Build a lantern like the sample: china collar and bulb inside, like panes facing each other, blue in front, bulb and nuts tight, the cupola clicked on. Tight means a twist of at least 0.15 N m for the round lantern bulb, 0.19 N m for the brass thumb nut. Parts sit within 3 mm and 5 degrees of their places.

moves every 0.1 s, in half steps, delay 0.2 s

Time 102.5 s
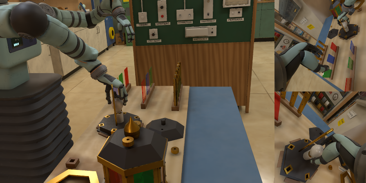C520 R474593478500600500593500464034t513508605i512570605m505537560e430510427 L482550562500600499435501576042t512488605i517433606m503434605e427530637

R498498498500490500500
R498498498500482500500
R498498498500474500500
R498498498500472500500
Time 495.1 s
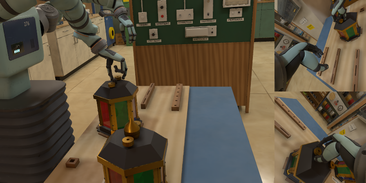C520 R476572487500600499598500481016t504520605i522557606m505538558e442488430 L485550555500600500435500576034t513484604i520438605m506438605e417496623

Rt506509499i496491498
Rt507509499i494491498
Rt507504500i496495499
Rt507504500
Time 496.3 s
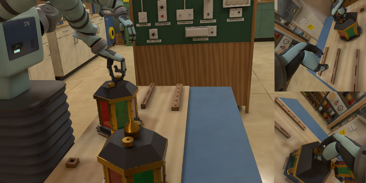C520 R476572487500600499598500481011t509523605i515554606m505538558e442488430 L485550555500600500435500576034t513484604i520438605m506438605e417496623

Rt503496500i499505500
Rt501496499
R498498498t495497499i504502499
Rt488501500i510499500
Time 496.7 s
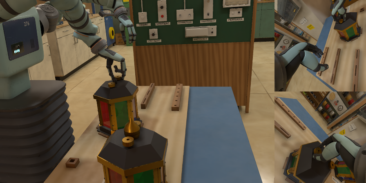C520 R476572487500600499598500481015t514521605i513558606m505538558e442488430 L485550555500600500435500576034t513484604i520438605m506438605e417496623

Rt485505500i513495500
Rt489507500i511493500
Rt496508500i504492499
Rt503509500i498492499
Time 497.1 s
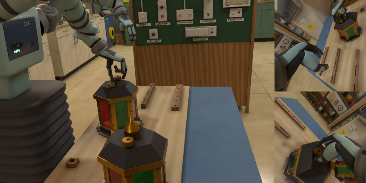C520 R476572487500600499598500481013t501521604i524556606m505538558e442488430 L485550555500600500435500576034t513484604i520438605m506438605e417496622

Rt507509499i495491498
Rt507506500i495494499
Rt507504499i496495498
Rt507504499i495495498
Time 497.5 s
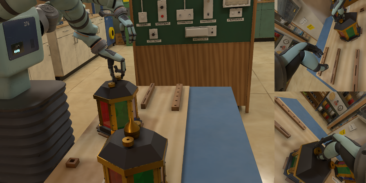C520 R476572487500600499598500480003t500528604i525549605m505538558e442488430 L485550555500600500435500576034t513484604i520438605m506438605e417496623

Rt508504499i495496498
Rt509504499i494496498
Rt510505499i494495498
Rt510506498i494494497
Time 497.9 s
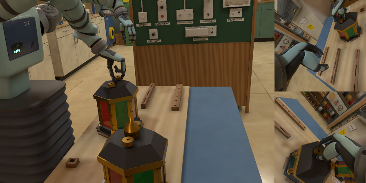C520 R476572487500600499598500481007t503526604i521552606m505538558e442488430 L485550555500600500435500576034t513484604i520438605m506438605e417496623

Rt510507498i495493498
hold
Rt505500500i498501500
Rt503497500i499503500
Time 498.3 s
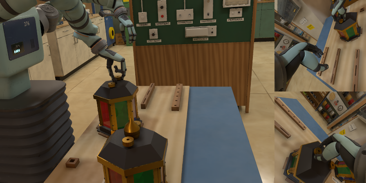C520 R476572487500600499598500481011t510523605i514555606m505538558e442488430 L485550555500600500435500576034t513484604i520438605m506438605e417496623

Rt502496500i499504500
Rt498496500i502503500
Rt491499500i508501500
Rt486504500i513497500
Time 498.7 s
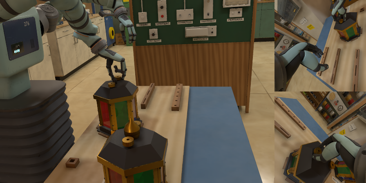C520 R476572487500600499598500481016t514520605i512558606m505538558e442488430 L485550555500600500435500576034t513484604i520438605m506438605e417496623

Rt486507499i513494499
Rt492508499i507493499
Rt500508500i500492499
Rt506509500i495491499
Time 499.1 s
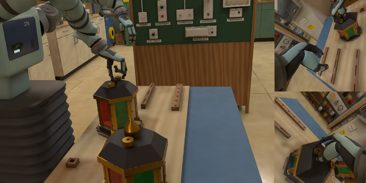C520 R476572487500600499598500480011t499523604i526555605m505538558e442488430 L485550555500600500435500576034t513484604i520438605m506438605e417496622

Rt507508499i495491498
Rt507505500i496494499
Rt507504499i495495498
Rt508504499
Rt509504499i494496498
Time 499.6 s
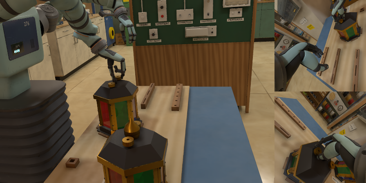C520 R476572487500600499598500480004t501528604i525550606m505538558e442488430 L485550555500600500435500576034t513484604i520438605m506438605e417496622

Rt510505499i494495498
Rt511506498i494495497
Rt510507498i494494498
Rt509508498
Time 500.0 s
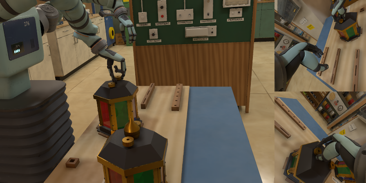C520 R476572487500600499598500481008t504525604i519553606m505538558e442488430 L485550555500600500435500576034t513484604i520438605m506438605e417496623

hold
Rt504498500i499502500
Rt502495500i499504500
Rt500496500i500504500
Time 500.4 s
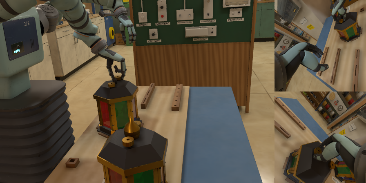C520 R476572487500600499598500481011t512523605i513555606m505538558e442488430 L485550555500600500435500576034t513484604i520438605m506438605e417496623

Rt494498500i506502500
Rt487502500i511498500
Rt485506500i514494500
Rt490507499i510493499
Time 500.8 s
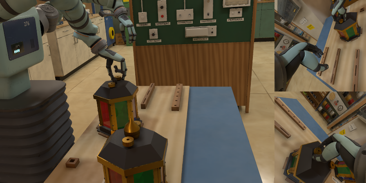C520 R476572487500600499598500481017t512519605i514559606m505538558e442488430 L485550555500600500435500576034t513484604i520438605m506438605e417496623

Rt498508499i503493499
Rt504509499i496492498
Rt507509499i494491498
Rt507505500i495494499
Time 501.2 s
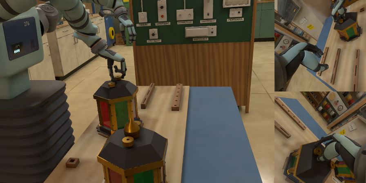C520 R476572487500600499598500480007t498525604i527552605m505538558e442488430 L485550555500600500435500576034t513484604i520438605m506438605e417496622

hold
Rt508504499i496495498
Rt508504499i495495498
Rt510504499i494495498
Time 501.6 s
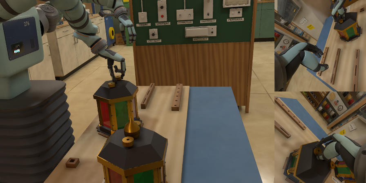C520 R476572487500600499598500480004t501527604i524550606m505538558e442488430 L485550555500600500435500576034t513484604i520438605m506438605e417496622

Rt510505499i493495498
Rt510506498i494494497
Rt510508498i496493498
hold
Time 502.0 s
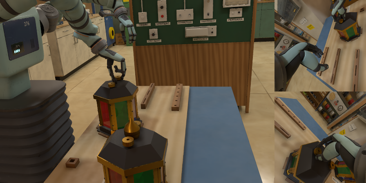C520 R476572487500600499598500481010t505524605i518553606m505538558e442488430 L485550555500600500435500576034t513484604i520438605m506438605e417496623

Rt504500500i498501500
Rt503496500i499504500
Rt502496500
Rt497497499i503503499
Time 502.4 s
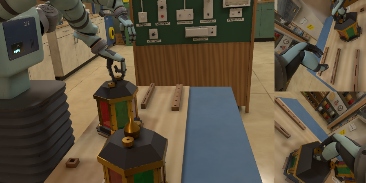C520 R476572487500600499598500481012t512522605i513555606m505538558e442488430 L485550555500600500435500576034t513484604i520438605m506438605e417496623

Rt490500500i509500500
Rt485504500i513496500
Rt486507500i512493500
Rt494508499i506493499
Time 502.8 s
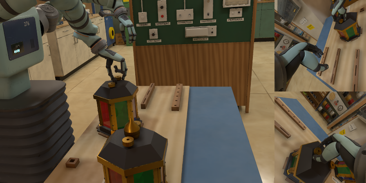C520 R476572487500600499598500481017t510519604i516559605m505538558e442488430 L485550555500600500435500576034t513484604i520438605m506438605e417496622

Rt502509500i499492499
Rt507510499i495491498
Rt508506500i495493499
Ri495495499
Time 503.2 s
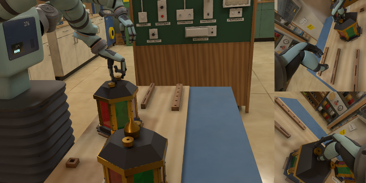C520 R476572487500600499598500480005t499527604i527551605m505538558e442488430 L485550555500600500435500576034t513484604i520438605m506438605e417496622

R498498498t507504499i495495498
Rt508504499i495495498
Rt509504499i494495498
Rt510505499i494495498
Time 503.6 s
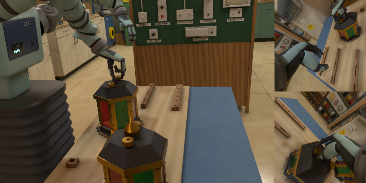C520 R476572487500600499598500481004t501527604i523550606m505538558e442488430 L485550555500600500435500576034t513484604i520438605m506438605e417496622

Rt511506498i494495497
Rt511507498i495494498
hold
Rt505500500i497500500
